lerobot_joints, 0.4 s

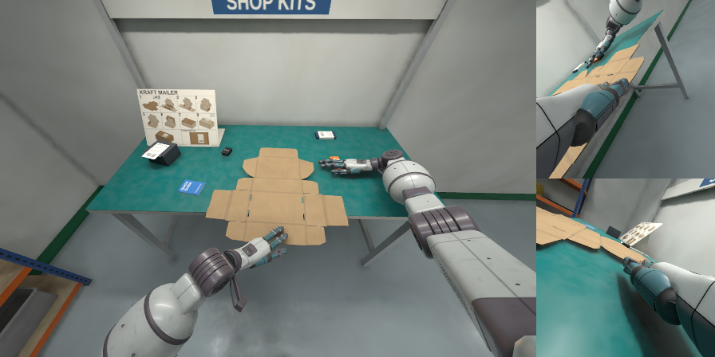R joints 69 29 -22 31 98 -83 -93, 820 -372 748, 3 40 -91, 36 85 39, 35, tips 72 128 92, 38 177 119, 6 190 126. L joints 11 32 -33 135 17 -62 4, 406 26 770, 11 -8 -99, -72 69 -13, 35, tips 72 -128 92, 38 -177 119, 6 -190 125. Torso joints 489. Base. Head 0 48. Camera 189 0 1453, 67 0 -74, 0 -100 0
{"right_j1.pos": 68.7, "right_j2.pos": 29.5, "right_j3.pos": -22.0, "right_j4.pos": 31.0, "right_j5.pos": 97.9, "right_j6.pos": -82.6, "right_j7.pos": -93.0, "right_grip.pos": 29, "right_thumb_x.pos": 72.0, "right_thumb_y.pos": 128.0, "right_thumb_z.pos": 91.6, "right_index_x.pos": 37.8, "right_index_y.pos": 177.3, "right_index_z.pos": 119.2, "right_middle_x.pos": 6.0, "right_middle_y.pos": 189.7, "right_middle_z.pos": 125.7, "left_j1.pos": 11.4, "left_j2.pos": 31.9, "left_j3.pos": -33.3, "left_j4.pos": 135.3, "left_j5.pos": 16.9, "left_j6.pos": -62.1, "left_j7.pos": 3.5, "left_grip.pos": 29, "left_thumb_x.pos": 72.2, "left_thumb_y.pos": -128.3, "left_thumb_z.pos": 91.7, "left_index_x.pos": 37.6, "left_index_y.pos": -177.5, "left_index_z.pos": 119.4, "left_middle_x.pos": 6.3, "left_middle_y.pos": -189.8, "left_middle_z.pos": 125.1, "t1.pos": 489.2, "forward.pos": 0.0, "left.pos": 0.0, "turn_left.pos": 0.0, "pan.pos": 0.0, "tilt.pos": 47.9}

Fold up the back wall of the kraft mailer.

{"right_j1.pos": 66.4, "right_j2.pos": 29.5, "right_j3.pos": -23.3, "right_j4.pos": 36.7, "right_j5.pos": 98.9, "right_j6.pos": -80.1, "right_j7.pos": -89.4, "right_grip.pos": 29, "right_thumb_x.pos": 72.0, "right_thumb_y.pos": 127.9, "right_thumb_z.pos": 91.7, "right_index_x.pos": 38.0, "right_index_y.pos": 177.3, "right_index_z.pos": 119.0, "right_middle_x.pos": 5.8, "right_middle_y.pos": 189.3, "right_middle_z.pos": 126.0, "left_j1.pos": 10.8, "left_j2.pos": 31.9, "left_j3.pos": -33.7, "left_j4.pos": 133.0, "left_j5.pos": 16.5, "left_j6.pos": -59.7, "left_j7.pos": 2.9, "left_grip.pos": 29, "left_thumb_x.pos": 72.3, "left_thumb_y.pos": -127.9, "left_thumb_z.pos": 91.6, "left_index_x.pos": 37.6, "left_index_y.pos": -177.6, "left_index_z.pos": 119.3, "left_middle_x.pos": 6.3, "left_middle_y.pos": -188.2, "left_middle_z.pos": 127.5, "t1.pos": 489.1, "forward.pos": 0.1, "left.pos": 0.0, "turn_left.pos": 0.0, "pan.pos": 0.0, "tilt.pos": 47.8}
